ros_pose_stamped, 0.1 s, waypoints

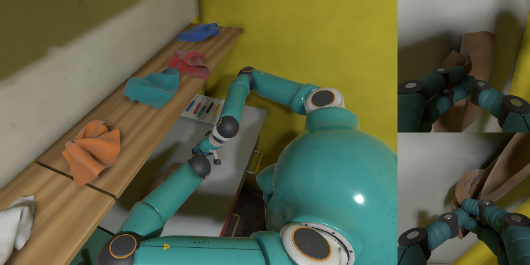R 435 -88 918, 50 1 -87, 61 70 36, 0, tips 0 -3 145, 12 6 147, -12 5 148. L 462 91 924, 51 0 -86, 86 0 51, 0, tips 0 5 146, 12 -6 147, -12 0 145. Base. Camera 141 428 1659, 34 -61 -71, -91 -42 -7
right_pose: {position: {x: 0.4353, y: -0.0877, z: 0.9184}, orientation: {x: 0.371, y: 0.893, z: 0.103, w: 0.235}}
right_gripper: {position: 0.0000}
right_thumb: {thumb_x: 0.0000, thumb_y: -0.0030, thumb_z: 0.1450}
right_index: {index_x: 0.0115, index_y: 0.0058, index_z: 0.1465}
right_middle: {middle_x: -0.0115, middle_y: 0.0050, middle_z: 0.1476}
left_pose: {position: {x: 0.4616, y: 0.0912, z: 0.9245}, orientation: {x: 0.680, y: 0.683, z: 0.187, w: 0.190}}
left_gripper: {position: 0.0000}
left_thumb: {thumb_x: 0.0000, thumb_y: 0.0051, thumb_z: 0.1455}
left_index: {index_x: 0.0115, index_y: -0.0058, index_z: 0.1466}
left_middle: {middle_x: -0.0115, middle_y: -0.0005, middle_z: 0.1455}
base: {forward: 0.0000, left: 0.0000, turn_left: 0.000}

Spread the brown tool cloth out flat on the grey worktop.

right_pose: {position: {x: 0.3967, y: -0.0881, z: 0.8945}, orientation: {x: 0.378, y: 0.909, z: 0.073, w: 0.158}}
right_thumb: {thumb_x: 0.0000, thumb_y: 0.0207, thumb_z: 0.1299}
right_index: {index_x: 0.0115, index_y: -0.0131, index_z: 0.1365}
right_middle: {middle_x: -0.0115, middle_y: -0.0162, middle_z: 0.1358}
left_pose: {position: {x: 0.4222, y: 0.0914, z: 0.9021}, orientation: {x: 0.694, y: 0.696, z: 0.127, w: 0.130}}
left_thumb: {thumb_x: 0.0000, thumb_y: -0.0004, thumb_z: 0.1426}
left_index: {index_x: 0.0115, index_y: -0.0001, index_z: 0.1442}
left_middle: {middle_x: -0.0115, middle_y: 0.0017, middle_z: 0.1442}
base: {forward: 0.0000, left: -0.0002, turn_left: 0.000}
